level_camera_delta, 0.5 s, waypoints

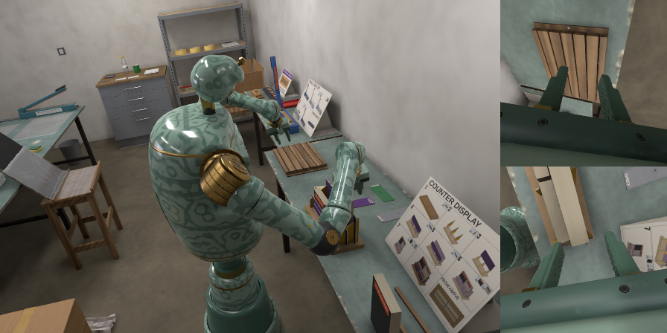R 267 713 1019, 10 94 33, 98 -15 13, 53. L 75 725 1549, 26 92 30, -97 24 9, 40. Base. Camera 933, -6 48 87, 99 13 0

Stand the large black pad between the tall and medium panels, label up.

R519498353479511471500 L500500500500500500500 B500500500
